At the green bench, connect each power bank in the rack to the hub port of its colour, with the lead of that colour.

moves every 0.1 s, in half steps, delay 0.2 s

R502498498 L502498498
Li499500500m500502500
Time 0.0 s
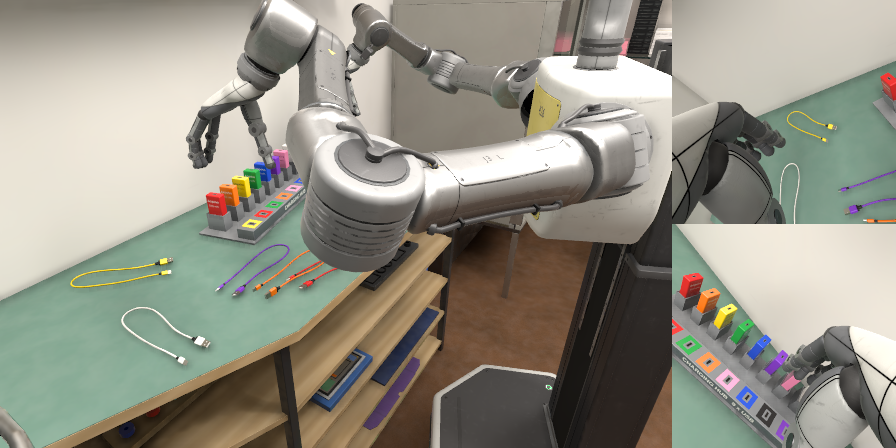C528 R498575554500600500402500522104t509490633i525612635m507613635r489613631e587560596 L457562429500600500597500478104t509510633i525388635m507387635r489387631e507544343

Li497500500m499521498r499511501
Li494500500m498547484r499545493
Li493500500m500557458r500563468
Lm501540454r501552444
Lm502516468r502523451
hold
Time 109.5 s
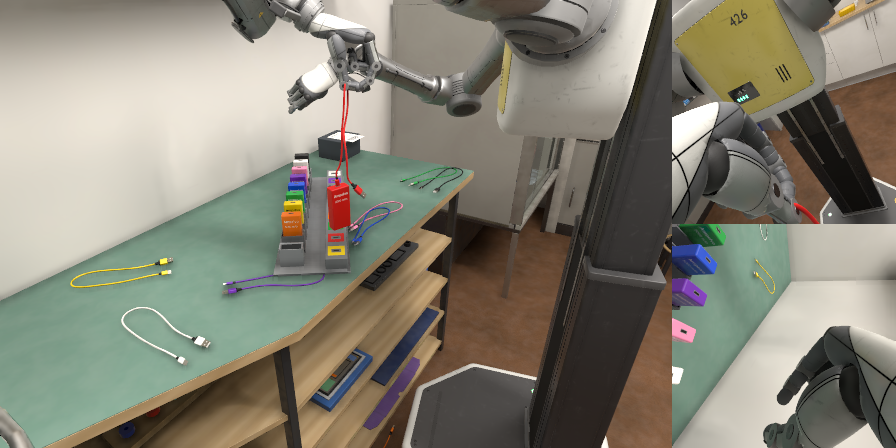C528 R471573563439564546440500420011t515531635i516570636m507547580r489544571e594572576 L512542461519597488402520505000t519455623i520446623m507451568r489454560e473477391

Lt505468481
Lt505468481
Lt505468481
Lt505468481
Lt505468480
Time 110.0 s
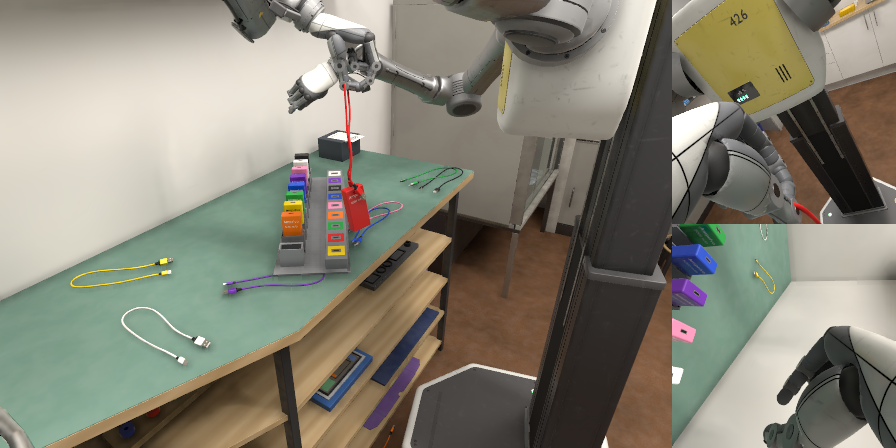C528 R471573563439564546440500420011t515531635i516570636m507547580r489544571e594572576 L512542461519597488402520505000t519455623i520446623m507451568r489454560e473477391

Lt505468480
Lt505468481
Lt505468481
Lt505468481
Lt505468480
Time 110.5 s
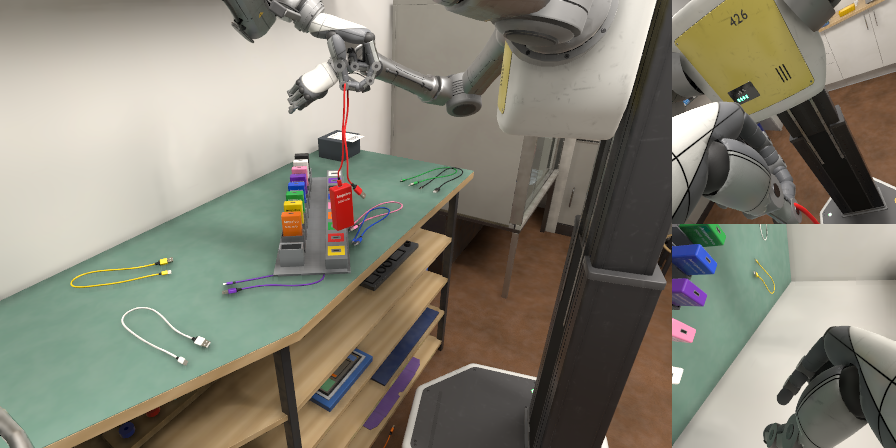C528 R471573563439564546440500420011t515531635i516570636m507547580r489544571e594572576 L512542461519597488402520505000t519455623i520446623m507451568r489454560e473477391

Lt505468480
Lt505468481
Lt505468481
Lt505468481
Lt505468480
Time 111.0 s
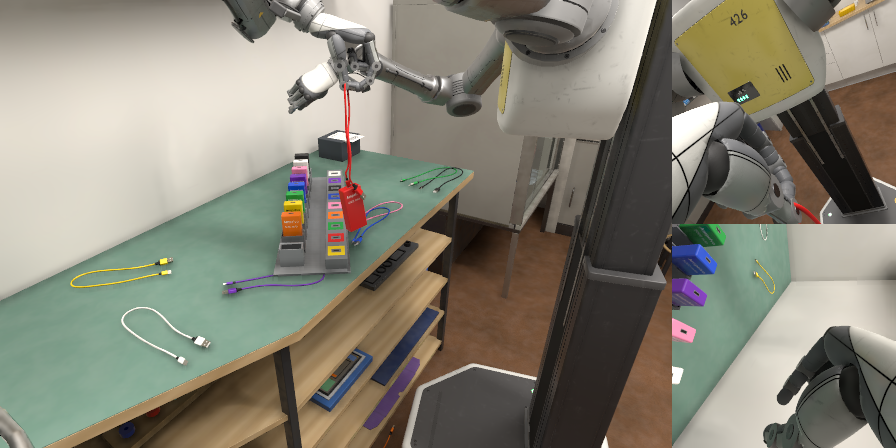C528 R471573563439564546440500420011t515531635i516570636m507547580r489544571e594572576 L512542461519597488402520505000t519455623i520446623m507451568r489454560e473477391

Lt505468480
Lt505468481
Lt505468481
Lt505468481
Lt505468481
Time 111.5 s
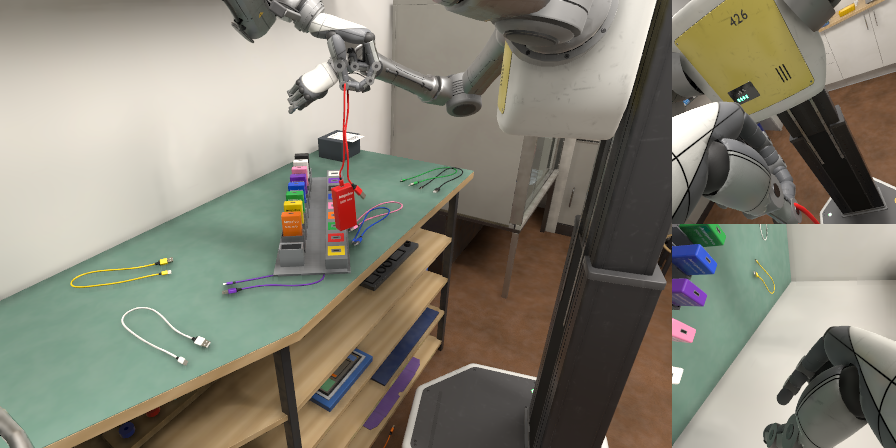C528 R471573563439564546440500420011t515531635i516570636m507547580r489544571e594572576 L512542461519597488402520505000t519455623i520446623m507451568r489454560e473477391

Lt505468480
Lt505468480
Lt505468481
Lt505468481
Lt505468481
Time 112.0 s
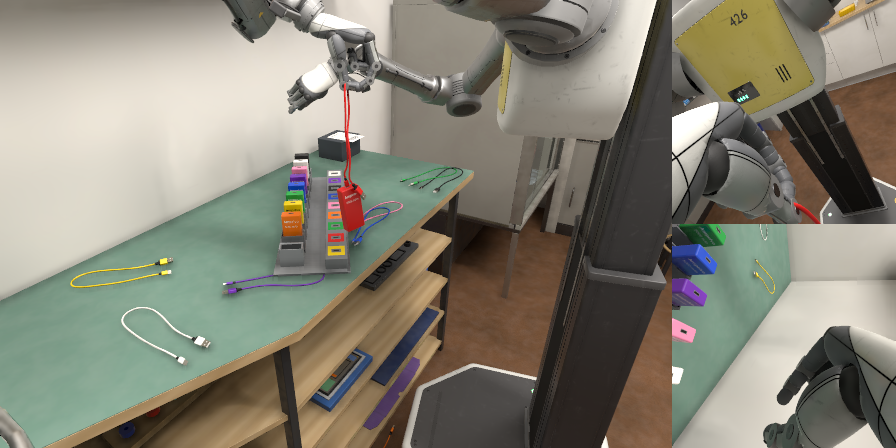C528 R471573563439564546440500420011t515531635i516570636m507547580r489544571e594572576 L512542461519597488402520505000t519455623i520446623m507451568r489454560e473477391

Lt505468480
Lt505468480
Lt505468481
Lt505468481
Lt505468481
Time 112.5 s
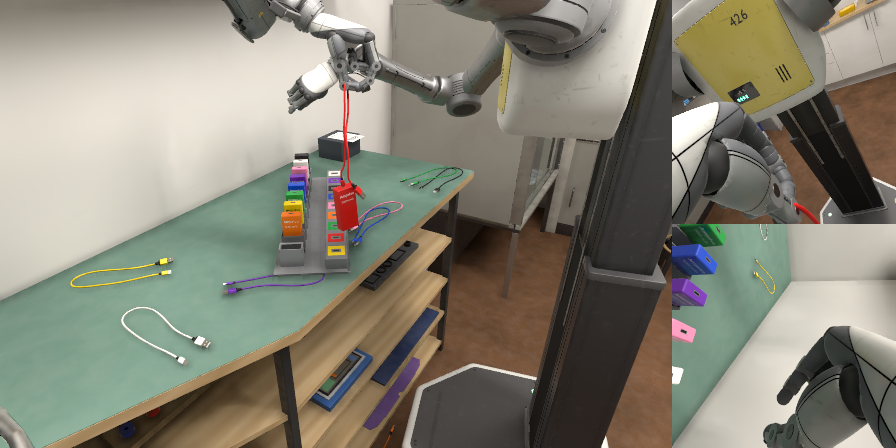C528 R471573563439564546440500420011t515531635i516570636m507547580r489544571e594572576 L512542461519597488402520505000t519455623i520446623m507451568r489454560e473477391

Lt505468481
Lt505468480
Lt505468480
R503498493 L500498498t505468481
R504498487500498500500 L498498498t505468481
